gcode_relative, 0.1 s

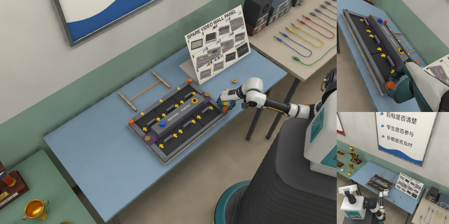R 389 -285 65, 0 0 -100, 100 0 0, 15, tips 16 30 124, 23 61 125, 6 60 125, -10 42 56, -22 42 51. Base. Camera 357 678 1367, 19 -53 -82, -95 -33 -1

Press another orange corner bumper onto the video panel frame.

G91 G1 X0.0 Y0.0 Z0.0 A0.0 B0.0 C0.0 S0.8
M100 (thumb) 0.0 -2.0 1.0
